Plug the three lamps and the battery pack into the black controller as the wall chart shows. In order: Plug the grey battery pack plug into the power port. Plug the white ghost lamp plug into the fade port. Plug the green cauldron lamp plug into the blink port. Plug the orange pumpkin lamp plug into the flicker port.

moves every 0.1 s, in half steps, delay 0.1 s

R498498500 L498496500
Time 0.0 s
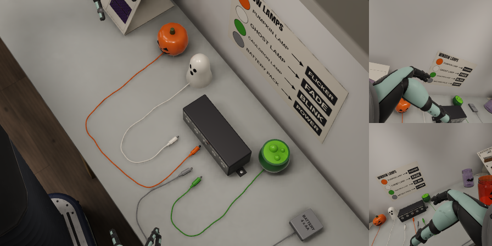C566 R471842337497543590600504501080t513490603i518589604m503590605e386843266 L459816474559540429425493434081t513510603i518411604m503411605e345820493

B501498495
B505492481
B509485464
L508498491 B512480450
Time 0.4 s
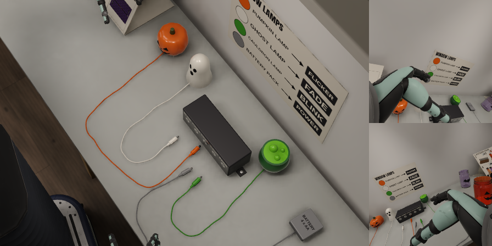C566 R471841329503544590600503495080t513490603i518589604m503590605e383843262 L466815467555539426422493438081t513510603i518411604m503411605e355819491

B514476441
B514475438
B513476442
B511480452
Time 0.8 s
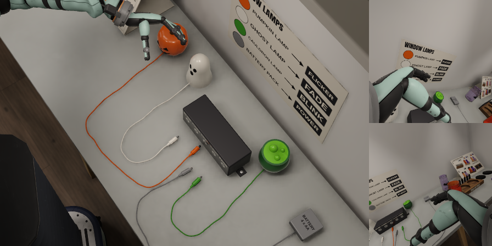C566 R474842304517543589598504479080t513490603i518589604m503590605e375843254 L492816440542540418413492452081t513510603i518411604m503411605e380820485

B508486466
B504494484
hold
hold
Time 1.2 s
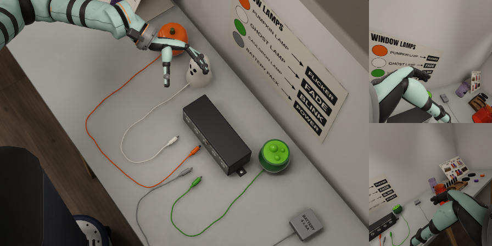C566 R472842291524543587596504471080t513490603i518589604m503590605e368843249 L501815425535540415409493459081t513510603i518411604m503411605e398819478

hold
hold
hold
hold
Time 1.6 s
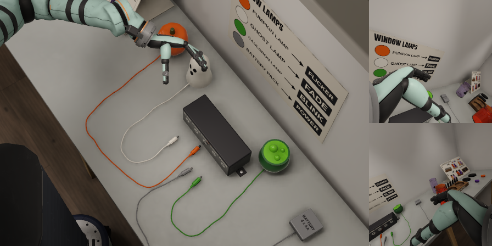C566 R472842292524543587596504471080t513490603i518589604m503590605e369843249 L501816426535540415409493459081t513510603i518411604m503411605e398820478

R498496498
hold
hold
hold
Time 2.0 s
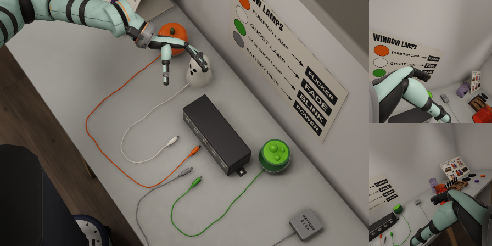C566 R472842292524543587596504471080t513490603i518589604m503590605e369843249 L500815426535540415409493459081t513510603i518411604m503411605e398820478

Lm500503500
Li498500500m500520498
Li496500500m500543483
Li496500500m501547463
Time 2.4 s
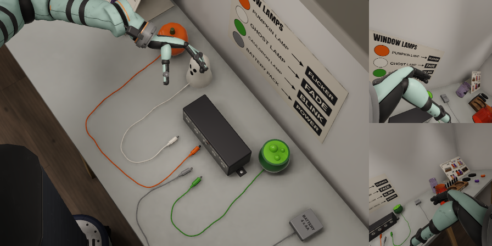C566 R472842292524543587596504471080t513490603i518589604m503590605e369843249 L501815426535540415409493459076t513510603i516411604m503433602e398820478

Li497500500m502529463
Lm501511477
hold
Lm500501495
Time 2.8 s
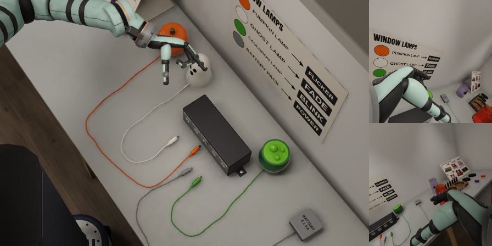C566 R472842292524543587596504471080t513490603i518589604m503590605e369843249 L500815426535540415409493459061t513510603i513411604m505463566e398820478

hold
L498504496504502500500
L497526484520510497500
L498556466540520493500e513514487
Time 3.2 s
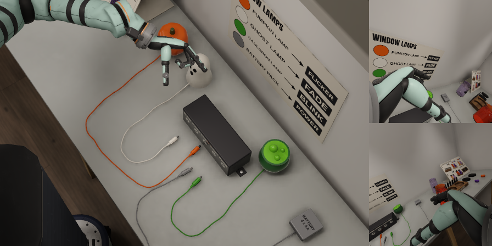C566 R472842292524543587596504471080t513490603i518589604m503590605e369843249 L500817425534542416408495461061t513511603i513411604m505463562e398820478

L495588450559532488500e521524479
L488612437579546485500e526528472
L479626427591560480500e532530466
L471628424597570476500e534528464
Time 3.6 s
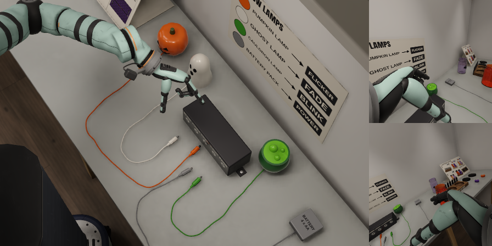C566 R472842292524543587596504471080t513490603i518589604m503590605e369843249 L498844412516582446402520501061t513511603i513411604m505463562e404826471

L465622428596578474500e534526462
L464606434592582474500e533522460
L466584444580578475500e530518464
L473564456565566478500e524514468
